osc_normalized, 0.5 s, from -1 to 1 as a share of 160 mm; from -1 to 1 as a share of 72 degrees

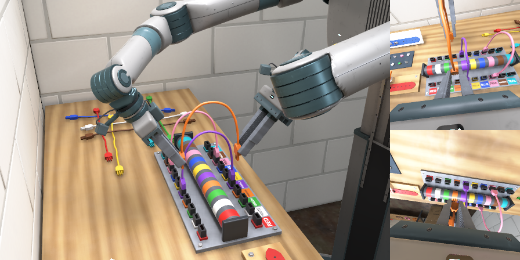R 589 -118 162, -54 12 -84, -21 -98 0, 23. L 420 -82 162, 62 -13 -78, -21 -98 0, 23. Base. Camera 985 684 710, -43 -77 -46, -87 49 -1

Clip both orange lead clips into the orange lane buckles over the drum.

[-0.009, 0.002, -0.349, 0.000, 0.000, 0.000, 1.00, -0.003, 0.004, -0.345, 0.000, 0.000, 0.000, 1.00, 0.000, 0.000, 0.000]
